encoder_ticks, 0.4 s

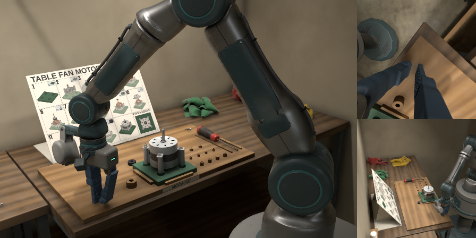R joints -36 25 112 0 42 102, 428 292 33, 0 0 -100, 91 42 0, 14. Torso joints 52. Base. Camera -441 611 579, 78 -51 -35, -56 -83 -2
1636,2330,3326,2048,2531,3204,14,52,0,0,2048

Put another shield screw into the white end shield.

1660,2338,3316,2049,2533,3613,14,52,0,0,2048
